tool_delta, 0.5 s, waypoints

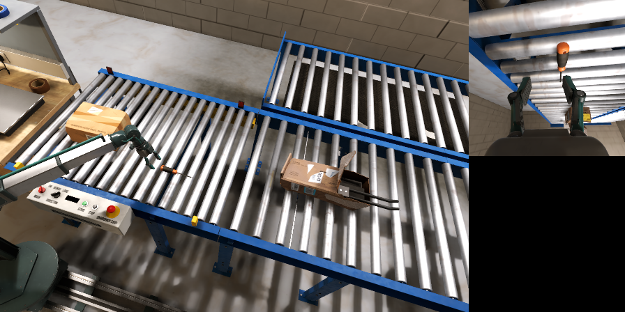R -340 1274 860, 39 91 -15, 35 0 94, 58. Base. Camera 2176, 7 81 59, 100 -8 0

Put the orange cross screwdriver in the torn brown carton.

R501501498500500500500 B556482523
